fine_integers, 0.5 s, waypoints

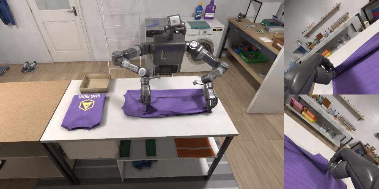R 640 -219 104, 16 1 -99, 99 3 16, 0, tips 16 44 121, 20 59 125, 4 56 124, -12 54 121, -27 56 109. L 640 231 41, 37 -1 -93, -93 0 -37, 0, tips 16 -45 122, 20 -60 126, 4 -56 124, -13 -53 122, -28 -55 109. Base. Camera 1496 -255 925, -76 -1 -65, 2 100 -3
63950,-21939,10419,21052,21788,1759,0,1604,4446,12137,2044,5861,12467,354,5630,12408,-1236,5385,12143,-2739,5572,10937,64017,23121,4143,-20156,20222,-3906,0,1645,-4494,12163,2028,-5958,12572,356,-5632,12437,-1268,-5255,12166,-2798,-5461,10950,0,0,0

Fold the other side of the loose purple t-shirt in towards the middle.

58832,-22030,9537,20955,21063,2377,0,1700,5227,11837,2011,5043,12165,375,5405,12312,-1238,5461,12144,-2726,5649,10939,63959,23263,4128,-19241,19356,-5163,0,1739,-5876,11559,2071,-4636,12109,397,-5174,12230,-1268,-5317,12166,-2787,-5528,10950,-3,0,0
